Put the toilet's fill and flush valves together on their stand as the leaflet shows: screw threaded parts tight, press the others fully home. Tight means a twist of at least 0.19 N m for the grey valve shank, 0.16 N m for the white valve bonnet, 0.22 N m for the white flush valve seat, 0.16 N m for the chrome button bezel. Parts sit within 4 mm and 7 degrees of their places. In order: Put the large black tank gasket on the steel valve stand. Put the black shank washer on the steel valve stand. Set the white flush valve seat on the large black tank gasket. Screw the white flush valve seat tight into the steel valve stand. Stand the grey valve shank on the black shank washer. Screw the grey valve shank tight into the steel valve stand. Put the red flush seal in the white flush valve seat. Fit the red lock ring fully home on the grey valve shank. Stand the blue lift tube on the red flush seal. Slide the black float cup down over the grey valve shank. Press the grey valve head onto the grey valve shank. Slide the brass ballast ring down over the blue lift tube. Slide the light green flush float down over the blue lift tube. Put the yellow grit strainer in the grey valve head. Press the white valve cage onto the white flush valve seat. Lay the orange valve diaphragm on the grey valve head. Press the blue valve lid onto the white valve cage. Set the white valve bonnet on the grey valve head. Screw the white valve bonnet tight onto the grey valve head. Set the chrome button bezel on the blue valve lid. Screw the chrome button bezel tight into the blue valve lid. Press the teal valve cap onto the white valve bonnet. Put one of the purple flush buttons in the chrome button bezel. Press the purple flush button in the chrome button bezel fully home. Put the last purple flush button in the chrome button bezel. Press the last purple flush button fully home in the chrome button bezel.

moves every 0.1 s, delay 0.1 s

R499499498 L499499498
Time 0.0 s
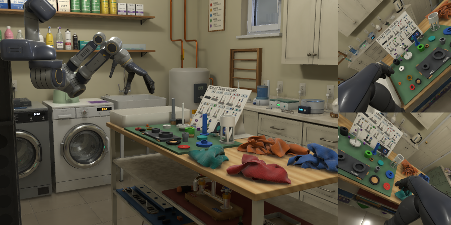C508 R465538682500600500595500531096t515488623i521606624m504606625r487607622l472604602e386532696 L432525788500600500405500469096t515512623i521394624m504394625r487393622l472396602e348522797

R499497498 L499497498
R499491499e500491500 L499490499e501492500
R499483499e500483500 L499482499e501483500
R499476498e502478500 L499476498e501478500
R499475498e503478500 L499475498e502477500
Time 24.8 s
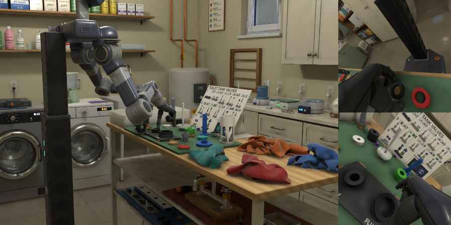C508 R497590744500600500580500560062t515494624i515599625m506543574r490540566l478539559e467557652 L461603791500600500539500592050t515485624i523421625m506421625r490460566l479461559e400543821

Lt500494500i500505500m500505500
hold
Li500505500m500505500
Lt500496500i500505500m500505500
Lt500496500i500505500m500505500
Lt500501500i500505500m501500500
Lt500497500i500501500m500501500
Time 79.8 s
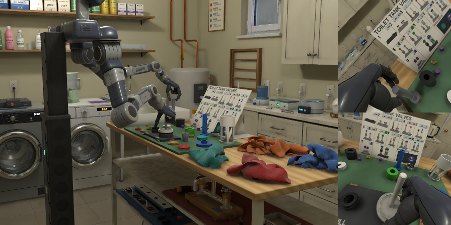C508 R496588743488591539596500529063t515493624i515599626m506544573r490541564l478540558e452560641 L508566850500600500401500488027t515474624i523432625m506432626r490459566l479461560e409530827

Rr500500502 Lt500495500i500506500m500505500
Li500505500m500505500
Lt500496500i500505500
Lt500501500i500506500m500499500
Lt500497499i500501499m500502499
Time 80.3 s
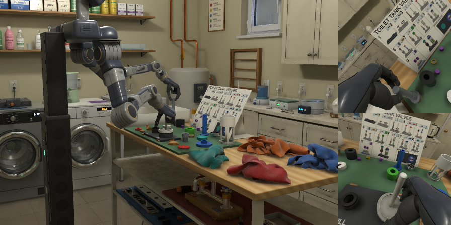C508 R496588743488591539596500529063t515493624i515598626m506544574r490540566l478539559e452560641 L508566850500600500401500488016t515470625i524439626m506439626r490459566l479461560e409530827

Lt500491497i499503498m500504498r500500498l500500498
Lt501486496i499503498m500506498r500500497l501500497
Lt501488497
Li499505499r500500497l501499497
Lt501490498r500500497
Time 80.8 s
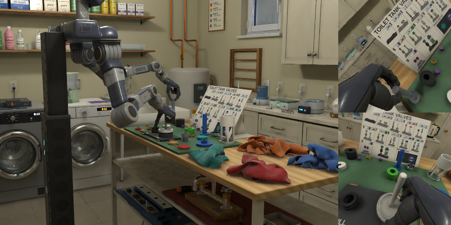C508 R496588743488591539596500529063t515493624i515598626m506544574r490540566l478539559e452560641 L508566850500600500401500488014t515469624i524440625m507439625r490460564l479461557e409530827

Ll500500498
Lr500500497l500500498
hold
Lr500500497l500499498
hold
L499500500
Lr500499498l500499498
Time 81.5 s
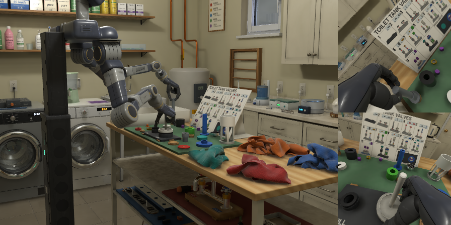C508 R496588743488591539596500529063t515493624i515598626m506544574r490540566l478539559e452560641 L508566850500600500401500488014t515469625i524440626m507439625r490460558l479460553e409530827

hold
hold
R504489489500492500500t501505500i500499499 L499495499r499499499l500499499
R508480478500483500500 L499489499
R511483471500476500500t500504500i500500499 L499482497500499499500
R512492469500472501500 L499478494500498499500
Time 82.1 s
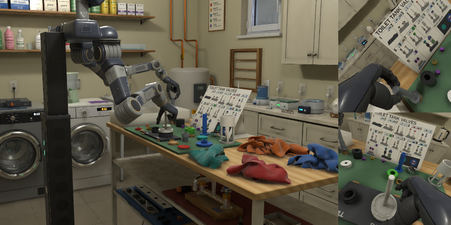C508 R498583737482591536590500544056t515497624i515594627m506544574r490540566l478539559e457554635 L508563851500600500401500487014t516469625i524440626m507439626r490458556l478458551e409529827

R513496470500470501500i500504498e524455470 L497474492500496500500e499490506
R513497472501470500500i500504498e517467483 L495471488500494500500
R513498474501469500500t500504501r500500499e517476493 L493471483500493500500
R512499474501467501500t501500500i500507498r499500500 L491470477500490500500t500488496i499506498m499507497r500499500
R511500475501464501500t500499500i500504498r499500500 L490472470500487501500t500486496i499507498m499508497
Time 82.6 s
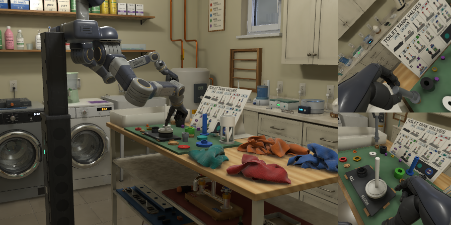C508 R505581721465591520552501585054t515499625i515593627m506544574r490540566l478539559e469533620 L506549844500600500403500477014t516469625i524440626m507439626r490458556l478458551e407525830

R511501475501463500500i500504498r500500501 L488476464500486501500
R511503475501464500500r501500500 L487482461500485500500
R510504475500464501500e530488524 L486487459500483500500
R510504474500464500500e532484526 L486491458499483500500
R510505473500464500500t500501500i500507498e529485528 L486495458499483501500
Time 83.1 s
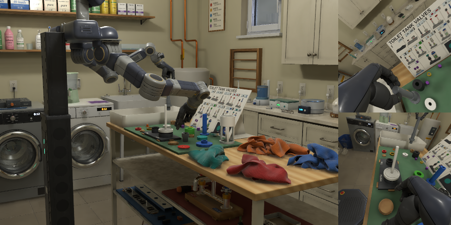C508 R511583706458591495487500599056t515497625i515593627m506544574r490540566l478539559e482529629 L499538824501600501413501450013t515468624i524441626m506440626r490457556l478458551e408525830

R511509471500464500500t500506501i500502500m500500499r500500499e528484531 L486499458499483501500
R512513469499464500500t500511501i500496501m500500497r500500497l501500497e525485533 L486501458500483501500
R511518470499468500500t500513501i500492501e519492532 L486503457500483501500
R506523480499478500500m500500497r500500497 L486505456500483501500e526497486
R502523489499488500500t500491499i500510498m500500502r500500502l500500502 L485507455500483501500e525480493
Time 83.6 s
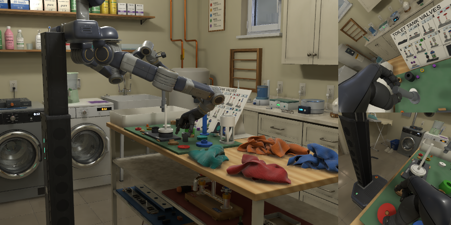C508 R518590690469591472432499573042t515509626i515589628m506544572r491540563l479539557e495522644 L492539802501600500434500425013t515468624i524441626m506440626r490457556l478458551e418525825

R499513495500494500500i500508498m500500503l500500502 L485510455500484501500e525455501
R499503499500498499500i500506498 L485513457499485501500e526446499
Ri500499499l500500501 L486516462499486501500e526455491
Ri500503498l500500501 L487517467499488501500e524469485
Ri500504498 L490517473500490501500e521482483
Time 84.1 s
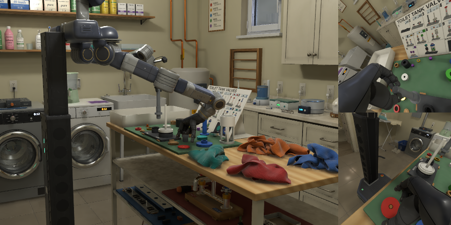C508 R518595688471591469427500568054t515498625i515592628m506544574r491540565l479539559e496523649 L485546779501600500457501410013t515468624i524441626m506440626r490457556l478458551e432506822

Ri500504498 L492515479500492501500e516489486
R498499500i500504498 L494512486499495500500t500488496i499506498m500507497e510494490
Ri500504498 L496509491499497500500t500489497i499505498m500506497e506496494
Ri500504498 L497505496t500490497e503496497
Ri500504498 L498503498i499504498e502495498
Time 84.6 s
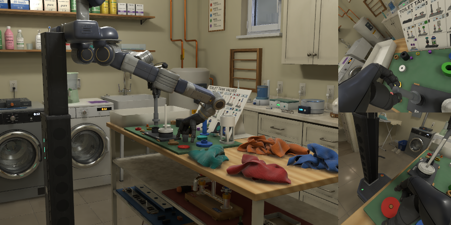C508 R518595688471591469427500568054t515498625i515591628m506544574r491540566l479539559e496523649 L482553771500600500467500405014t515469624i524441625m506440625r490457556l478458551e439500815

Ri500504498 L498501500t500490497
Ri500504498
Ri500504498
Ri500504498
Ri500504498
Ri500504498
R498499501i500504498 L498500501
R498499502i500504498
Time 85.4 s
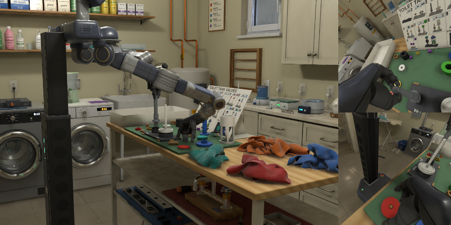C508 R518595688471591469427500568054t515498625i515591628m506544574r491540566l479539559e496523649 L482553770500600500467500405014t515469624i524440625m506440625r490457556l478458551e440499814

Ri500504498
Ri500504498 L498499501
Ri500504498
Ri500504498
Ri500504498
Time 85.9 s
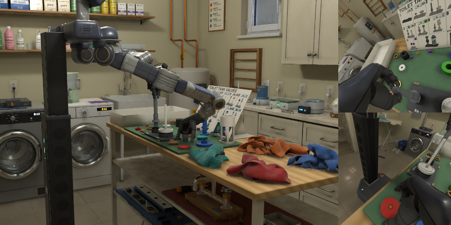C508 R518595688471591469427500568054t515498625i515591628m506544574r491540566l479539559e496523649 L482553771500600500467500405014t515469624i524440625m506440625r490457556l478458551e439499815

Ri500504498
Ri500505498
Ri500505498
Ri500505498
Ri500504498
Ri500504498
Ri500504498
Ri500504498
Ri500504498
Ri500504498
Ri500504498
Ri500505498
Ri500505498
Ri500505498
Ri500504498 L498501499
Ri500504498 L497503499e501495499
Ri500504498 L498505499e501494499
Ri500504498 L498505500e501494499
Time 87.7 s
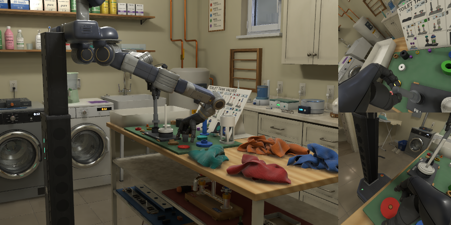C508 R518595688471591469427500568054t515498625i516591628m506544574r491540566l479539559e496523649 L481554770500600500467500406014t515469624i524440625m506440625r490457556l478458551e440498814

Ri500504498 L498505500e501495499
Ri500504498 L498505501e500496500
Ri500504498 L499506501e500498500
Ri500505498 L499499500t500488497e500500501
Ri500505498 Lt500487496i499504499m500506498e500503500
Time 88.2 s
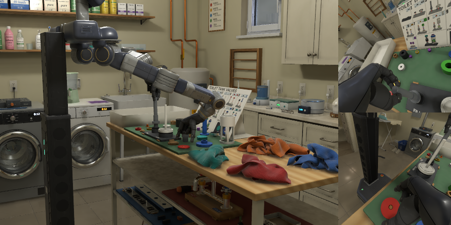C508 R518595688471591469427500568054t515498625i516590628m506544574r491540566l479539559e496523649 L481556770500600500467500405014t515469624i523441625m506440624r490457556l478458551e440495814

Ri500505498
Ri500504498 Li499505499
Ri500504498
Ri500504498
Ri500504498 Lt499490498i499504499m500506498
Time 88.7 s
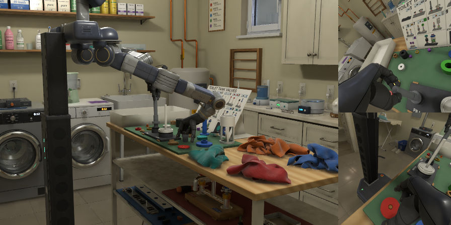C508 R518595688471591469427500568054t515498625i516591628m506544574r491540566l479539559e496524648 L481556770500600500467500405014t515468624i523440625m506440625r490457556l478458551e440496814

Ri500504498
Ri500504498
Ri500504498 Lt500490497
Ri500505498
Ri500505498
Ri500505498
Ri500504498
Ri500504498 L498497501
Ri500504498 L498493501e500492499
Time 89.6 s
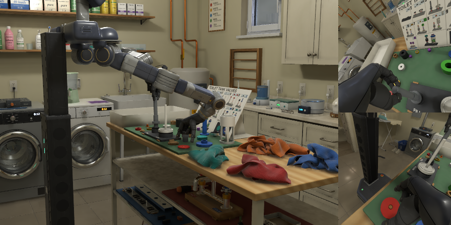C508 R518595688471591469427500568054t515498625i516591628m506544574r491540566l479539559e496524648 L481556770500600500467500405014t515469624i523440625m506440625r490457556l478458551e440496814

Ri500504498 L498493500e500490500
Ri500504498 L498496500e500495500
Ri500504498 Le500498500
Ri500504498
Ri500505498
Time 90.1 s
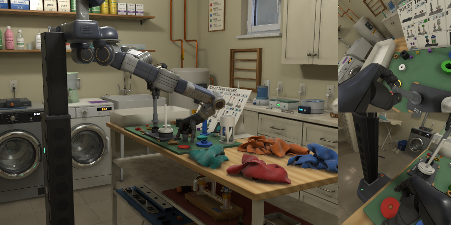C508 R518595688471591469427500568054t515498625i516591628m506544574r491540566l479539559e496523649 L481553770500600500467500406014t515469624i523440625m506440625r490457556l478458551e440493814

Ri500505498
Ri500505498 L499499500
Ri500504498
Ri500504498
Ri500504498
Ri500504498
Ri500504498
Ri500504498
Ri500504498
Ri500505498
Ri500505498
Ri500505498
Ri499504498
Ri499504498
Ri500504498
Ri500505498 L498501502
Ri500505498 L498502504e498495502
